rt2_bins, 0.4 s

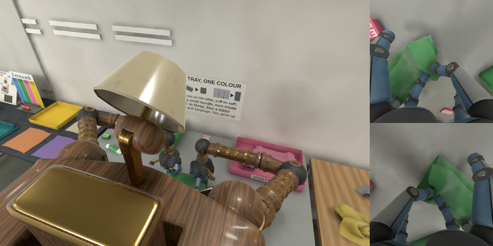R 556 -40 882, 7 0 -100, -2 100 0, 5, tips 0 -5 176, 115 0 177, 2 20 176, -116 0 177. L 551 151 882, 6 0 -100, -3 100 0, 8, tips 0 10 178, 115 0 177, 1 -18 178, -123 0 175. Base. Camera -249 -229 1908, 75 27 -60, 34 -94 -1

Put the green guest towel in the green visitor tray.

0 128 127 130 128 128 128 255 128 128 128 128 128 128 128 128 128 128 128 128 128 128 131 129 127 128 255 128 128 128 128 128 128 128 128 128 128 128 128 128 128 128
